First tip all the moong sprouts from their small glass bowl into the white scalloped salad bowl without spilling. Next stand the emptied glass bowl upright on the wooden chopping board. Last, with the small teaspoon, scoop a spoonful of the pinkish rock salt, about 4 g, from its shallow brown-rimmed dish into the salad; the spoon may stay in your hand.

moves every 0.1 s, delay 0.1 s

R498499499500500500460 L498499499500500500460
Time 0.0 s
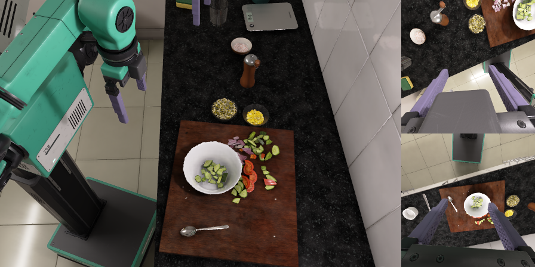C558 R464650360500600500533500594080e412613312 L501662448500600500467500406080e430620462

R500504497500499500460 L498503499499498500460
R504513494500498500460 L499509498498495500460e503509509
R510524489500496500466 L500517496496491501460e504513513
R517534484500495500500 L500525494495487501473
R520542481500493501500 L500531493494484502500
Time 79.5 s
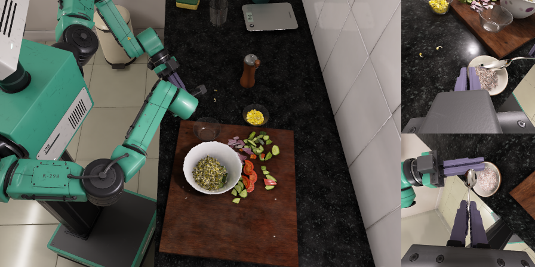C558 R472731426473573563534569435006e445679327 L487749441554563444441481422004e411652482

hold
hold
hold
hold
hold
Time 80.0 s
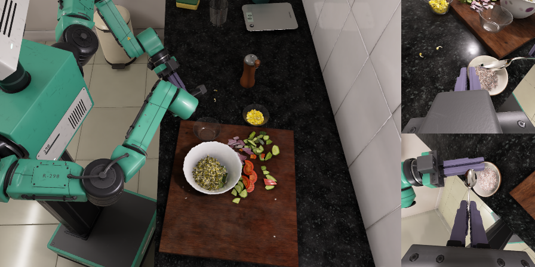C558 R472731426473573563534569435006e445679327 L487749441554563444441481422004e411652482

hold
hold
hold
hold
hold
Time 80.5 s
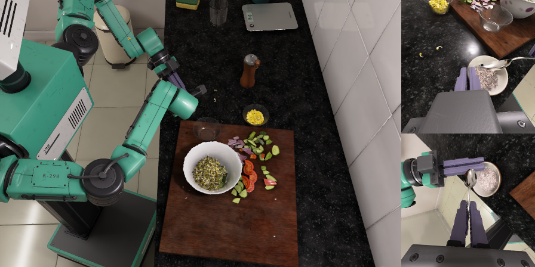C558 R472731426473573563534569435006e445679327 L487749441554563444441481422004e411652482

hold
hold
hold
hold
hold
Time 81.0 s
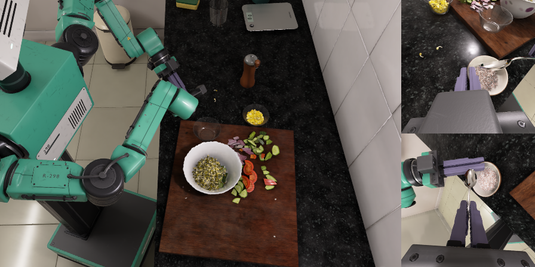C558 R472731426473573563534569435006e445679327 L487749441554563444441481422004e411651482

hold
hold
hold
hold
hold
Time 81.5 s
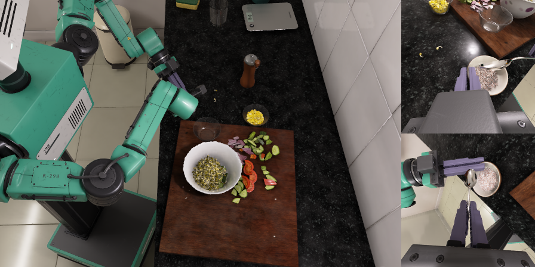C558 R472731426473573563534569435006e445679327 L487749441554563444441481422004e411651482

hold
hold
hold
hold
hold
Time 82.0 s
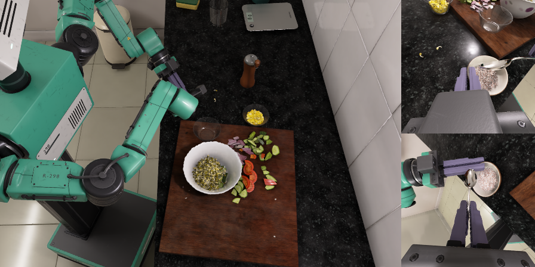C558 R472731426473573563534569435006e445679327 L487749441554563444441481422004e411651482

hold
hold
hold
hold
R496502499501501502500
